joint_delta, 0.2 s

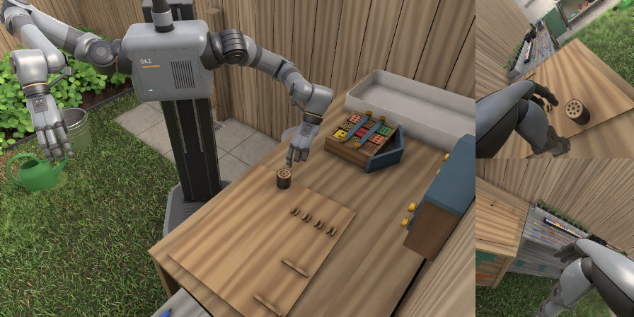R joints 51 126 -34 143 108 -46 28, 451 -261 354, 0 1 -100, 94 34 1, 96, tips 17 -13 122, 29 106 123, 6 107 125, -18 107 121. L joints -36 42 35 134 79 -77 -32, 339 427 128, -1 -1 -100, -84 55 1, 41, tips 17 -7 123, 27 -86 125, 6 -44 75, -13 -40 66. Torso joints 662. Base. Camera 1196 233 946, -73 -1 -68, 3 100 -5

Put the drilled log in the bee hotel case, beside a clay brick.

Rt500500500 L544528431491500507479500t500500500i500500500m500500500r500500499 B500500500
